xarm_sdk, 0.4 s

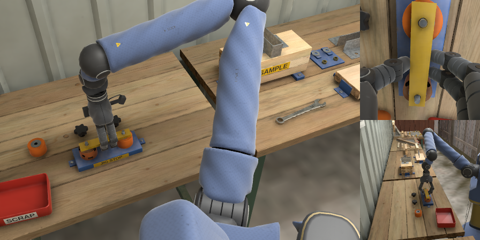R 475 -519 72, 0 0 -100, -58 81 0, 25, tips 0 -25 176, 15 23 178, -15 23 178. Base. Camera 63 290 1035, 14 -69 -71, -98 -20 0
arm.set_servo_cartesian([475.3, -519.2, 71.6, 179.9, -0.1, -144.2])
arm.set_gripper_position(142)
arm.move_thumb(0.0, -25.0, 176.1)
arm.move_index(15.2, 23.0, 177.5)
arm.move_middle(-15.2, 22.8, 177.9)
base.move(0.0, 0.0, 0.0)

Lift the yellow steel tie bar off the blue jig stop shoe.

arm.set_servo_cartesian([475.0, -518.8, 84.6, 179.9, -0.1, -144.2])
arm.set_gripper_position(52)
arm.move_thumb(0.0, -5.5, 168.8)
arm.move_index(15.2, 7.7, 172.2)
arm.move_middle(-15.2, 6.5, 172.6)
